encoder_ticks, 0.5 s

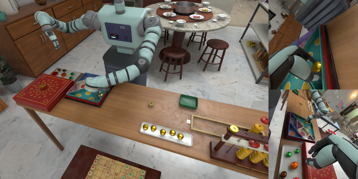R joints -13 62 52 128 -113 115 113, 298 -404 221, -1 0 -100, 63 77 -1, 12, tips 13 27 104, 18 52 105, 3 52 105. L joints 77 20 -66 62 139 -106 -64, 463 -16 28, 0 0 -100, 87 50 0, 19, tips 13 -17 105, 12 -62 105, 5 -37 55. Torso joints 197. Base. Camera 1030 419 727, -68 -23 -70, -32 95 -1
1898,2755,2642,3500,765,3359,3334,12,13,27,104,18,52,105,3,52,105,2925,2271,1298,2748,3628,837,1322,19,13,-17,105,12,-62,105,5,-37,55,197,0,0,2048

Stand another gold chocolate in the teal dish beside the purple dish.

1898,2755,2643,3500,765,3359,3334,12,13,27,104,18,51,105,3,51,105,2938,2284,1301,2772,3645,831,1346,26,13,-12,105,12,-66,105,5,-37,61,197,0,0,2048
